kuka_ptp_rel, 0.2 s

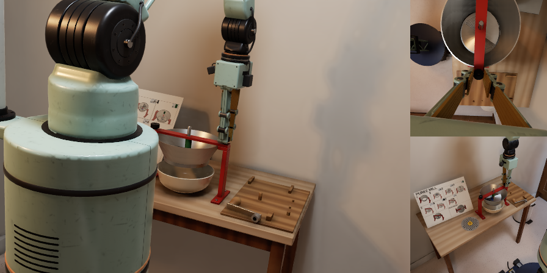R joints 9 41 123 1 16 -94, 655 -94 217, 0 0 -100, 100 -9 0, 28. Torso joints 275. Camera -732 -500 623, 91 31 -28, 35 -93 11

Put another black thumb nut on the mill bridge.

PTP_REL {A1 -0.06, A2 0.00, A3 0.03, A4 -0.15, A5 -0.04, A6 18.23}
GRIP(0.2)
